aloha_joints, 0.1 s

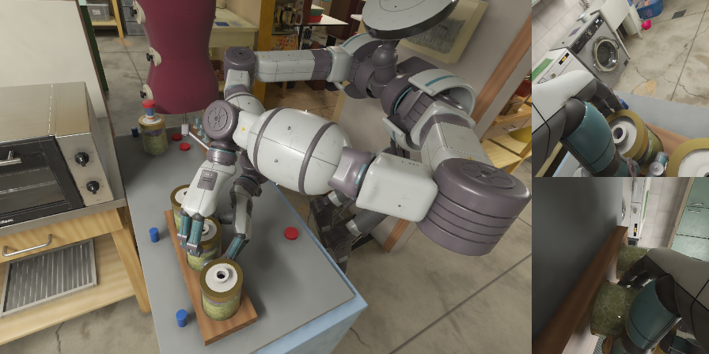R joints 118 6 -104 95 -164 37 -168, 753 351 76, 86 18 -48, -20 98 1, 79, tips 21 9 153, 33 108 154, 9 107 155. L joints 134 54 -104 107 63 -100 111, 759 352 149, 0 1 -100, -47 -88 -1, 79, tips 21 -8 153, 33 -107 154, 9 -108 154. Torso joints 395. Camera 783 772 673, -27 -71 -64, -96 27 11
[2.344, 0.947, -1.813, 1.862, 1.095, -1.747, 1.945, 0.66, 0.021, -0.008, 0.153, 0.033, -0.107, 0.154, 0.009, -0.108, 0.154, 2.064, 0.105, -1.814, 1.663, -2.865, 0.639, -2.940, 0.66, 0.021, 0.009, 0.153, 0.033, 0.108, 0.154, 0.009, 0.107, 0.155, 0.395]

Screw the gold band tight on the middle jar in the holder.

[2.364, 1.045, -1.823, 1.933, 1.042, -1.510, 1.598, 0.53, 0.023, -0.042, 0.149, 0.033, -0.090, 0.153, 0.009, -0.092, 0.151, 2.066, 0.105, -1.814, 1.663, -2.865, 0.640, -2.941, 0.54, 0.022, 0.039, 0.150, 0.032, 0.092, 0.154, 0.008, 0.092, 0.152, 0.395]
